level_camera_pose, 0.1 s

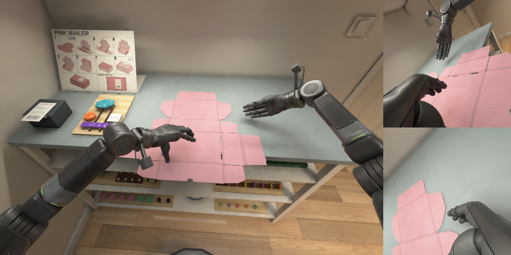R 229 451 543, -96 28 -4, 17 70 70, 96, tips 15 -12 123, 21 106 124, 4 106 126, -13 107 122, -28 104 102. L -41 496 364, 31 94 14, -76 33 -56, 96, tips 15 12 123, 21 -106 124, 4 -106 125, -13 -107 122, -28 -104 102. Base. Head 2 45. Camera 1409, 0 73 69, 100 0 0
R557613386404528496517570570096t500500500i500500500m500500500r500500500l500500500 L490624341531594514424533444096t500500500i500500500m500500500r500500500l500500500 B500500500 E500500

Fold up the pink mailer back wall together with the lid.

R557612390401513503512575565096 E499499
